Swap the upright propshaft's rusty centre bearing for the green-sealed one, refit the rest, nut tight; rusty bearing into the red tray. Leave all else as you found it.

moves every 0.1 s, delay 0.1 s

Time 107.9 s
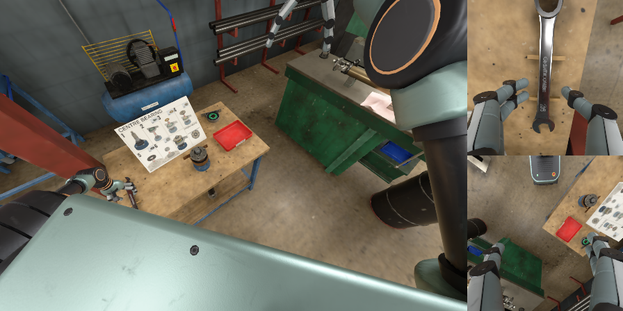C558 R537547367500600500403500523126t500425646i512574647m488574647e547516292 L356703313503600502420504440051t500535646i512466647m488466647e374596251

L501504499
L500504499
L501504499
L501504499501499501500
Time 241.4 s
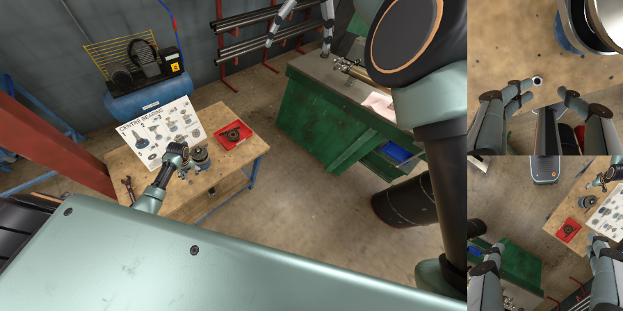C558 R537547366500600500403500523126t500425646i512574647m488574647e546515291 L436697339500600500598500522038t500528645i512473647m488474647e422628261

L496509493501506500500
L498504496501503500500
hold
L500499499
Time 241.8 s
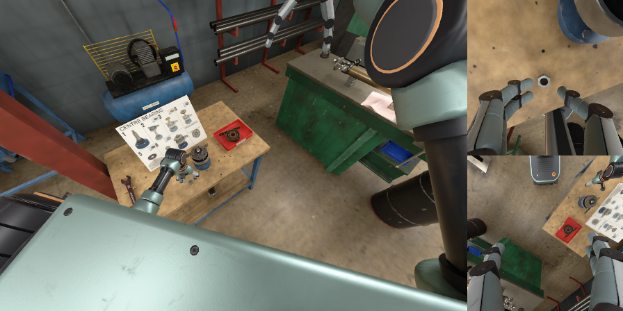C558 R537547366500600500403500523126t500425646i512574647m488574647e546515292 L434702337501600500599499513038t500528645i512473647m488474647e420628259

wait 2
L500500499500499500500
L500503499500498500500
L500507499500497501500
L500511499500497501500
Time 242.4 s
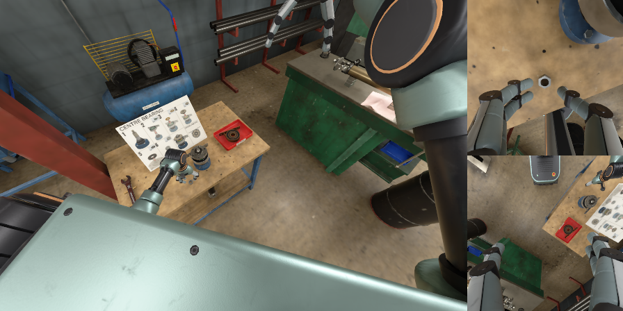C558 R537547366500600500403500523126t500425646i512574647m488574647e546515291 L433703337501600500599499514038t500528645i512473647m488474647e420628259

L501514499
L501514499500499500500
L500510499
L500506499
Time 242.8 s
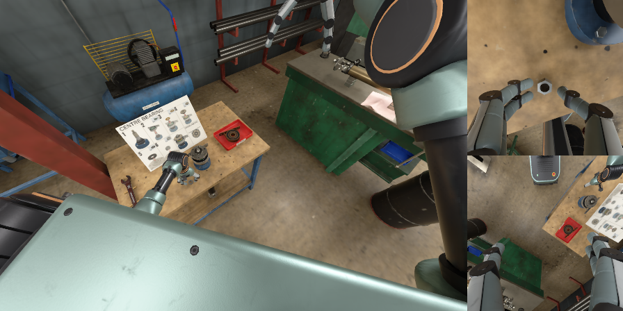C558 R537547366500600500403500523126t500425646i512574647m488574647e546515291 L433709337500600499599500517038t500528645i512473647m488474647e422628261

hold
L501500499
hold
hold
Lt500496500i500504500m500504500
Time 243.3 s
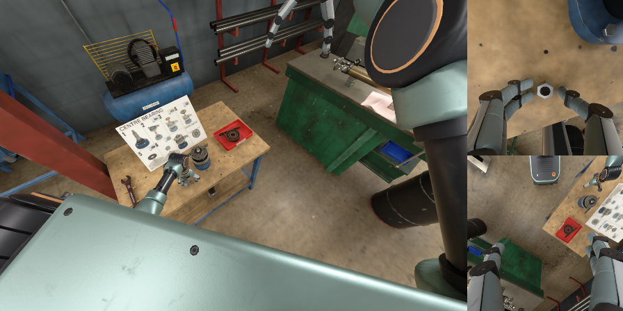C558 R537547366500600500403500523126t500425646i512574647m488574647e546515291 L433712337500600500599500517038t500528645i512473647m488474647e423629261

L500498499t500488500i500512500m500511500
Lt500496500i500502500m500502500
Lt500492497i500507498m500507498
Lt500497500i500504500m500504500
Lt500492498i500507498m500506498
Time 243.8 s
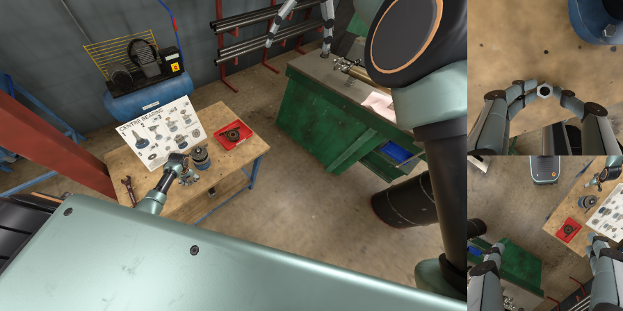C558 R537547366500600500403500523126t500425646i512574647m488574647e546515291 L433711337500600500599500517022t500519644i512481646m488481646e423628261

Lt500483493i500514495m500513495
Lt500473486i500521491m500521491
Lt500474486i500521491
Lt500474486i500522490m500521491
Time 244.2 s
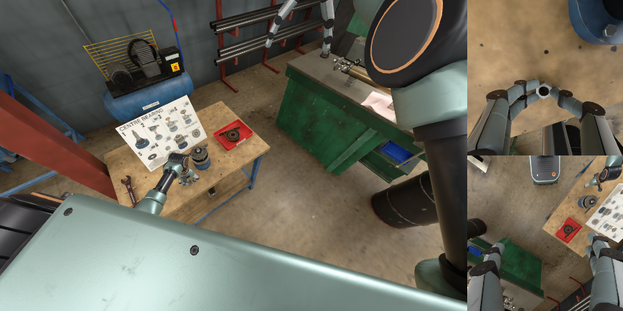C558 R537547366500600500403500523126t500425646i512574647m488574647e546515291 L433711337500600500599500517015t500516644i512483646m488484645e423628261

Lt500475487
hold
L501498499i500522491
L501496499
L501492499
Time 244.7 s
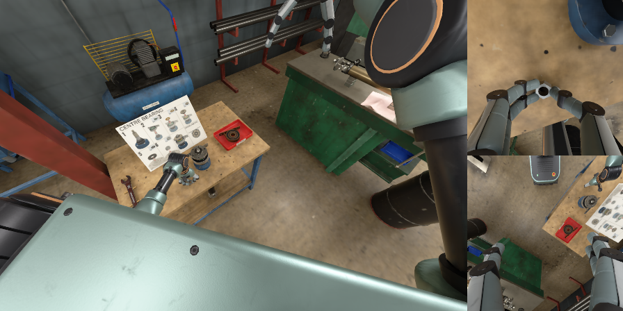C558 R537547366500600500403500523126t500425646i512574647m488574647e546515291 L433711337500600500599500517015t500515643i512484646m488484645e423628261

L501485500500498500500
L501478502500496500500
L503469507500493500500
L506462511500488500500
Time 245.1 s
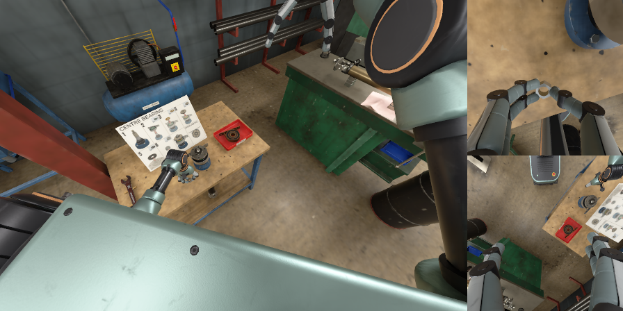C558 R537547366500600500403500523126t500425646i512574647m488574647e546515291 L433704338500600500598500521015t500515643i512484646m488484645e421628260

L509457517500483500500t500476488i500521491m500520492
L510454522500479500500
L510455524500478500500
L512456527500477500500
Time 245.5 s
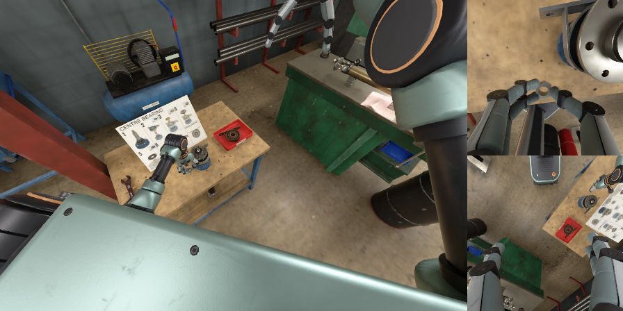C558 R537547366500600500403500523126t500425646i512574647m488574647e546515292 L437686346500600500588500547015t500515643i512484646m488484645e421627266

L514465530500476500500
L515471535500476500500
L515481534500480500500
L514489532500483500500
